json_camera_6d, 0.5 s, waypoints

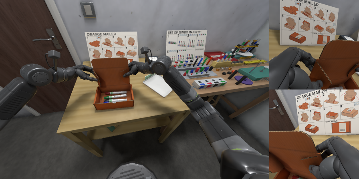R -60 -89 526, -79 52 32, -18 -71 68, 1, tips 12 38 123, 24 55 125, 1 54 124, -10 43 56, -22 42 51. L -217 -70 500, 75 34 56, 19 71 -68, 28, tips 15 -25 125, 24 -67 126, 6 -68 125, -10 -40 66, -21 -39 60. Base. Head -12 36. Camera 1267, 3 -70 -72
{"right": {"position": [-0.060, -0.089, 0.526], "rotation": [-0.579, -0.480, -0.659, -0.185, -0.710, 0.679], "gripper": 0.001, "thumb": [0.012, 0.038, 0.123], "index": [0.024, 0.055, 0.125], "middle": [0.001, 0.054, 0.124], "ring": [-0.010, 0.043, 0.056], "little": [-0.022, 0.042, 0.051]}, "left": {"position": [-0.217, -0.070, 0.500], "rotation": [0.631, -0.615, -0.472, 0.185, 0.711, -0.679], "gripper": 0.028, "thumb": [0.015, -0.025, 0.125], "index": [0.024, -0.067, 0.126], "middle": [0.006, -0.068, 0.125], "ring": [-0.010, -0.040, 0.066], "little": [-0.021, -0.039, 0.060]}, "base": [0.000, 0.000, 0.000], "head": [-0.213, 0.637]}

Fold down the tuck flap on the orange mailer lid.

{"right": {"position": [-0.061, -0.090, 0.526], "rotation": [-0.580, -0.480, -0.659, -0.185, -0.710, 0.679], "gripper": 0.000, "thumb": [0.016, 0.063, 0.111], "index": [0.021, 0.043, 0.119], "middle": [0.006, 0.042, 0.117], "ring": [-0.010, 0.043, 0.056], "little": [-0.022, 0.042, 0.051]}, "left": {"position": [-0.262, -0.071, 0.461], "rotation": [0.696, -0.534, -0.480, 0.133, 0.753, -0.645], "gripper": 0.027, "thumb": [0.015, -0.026, 0.124], "index": [0.024, -0.067, 0.126], "middle": [0.006, -0.068, 0.125], "ring": [-0.010, -0.040, 0.066], "little": [-0.021, -0.039, 0.059]}, "base": [0.000, 0.000, 0.000], "head": [-0.211, 0.637]}
